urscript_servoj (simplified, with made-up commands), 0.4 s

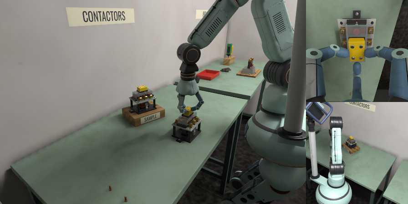R joints -42 15 120 -10 42 -99, 292 262 127, 0 -4 -100, -85 52 -2, 30, tips 0 -26 132, 22 12 132, -17 10 131. Torso joints 286. Base. Camera -38 963 512, 54 -74 -41, -81 -58 -3
servoj([-0.7355, 0.2613, 2.0922, -0.1713, 0.7297, -1.7296])
rq_move(201)
set_thumb([0.000, -0.026, 0.132])
set_index([0.022, 0.012, 0.132])
set_middle([-0.017, 0.010, 0.131])
set_torso([0.286])
set_base([0.000, 0.000, 0.0000])

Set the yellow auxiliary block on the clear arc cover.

servoj([-0.7454, 0.2850, 2.0717, -0.1810, 0.7492, -1.7084])
rq_move(206)
set_thumb([0.000, -0.024, 0.131])
set_index([0.020, 0.009, 0.131])
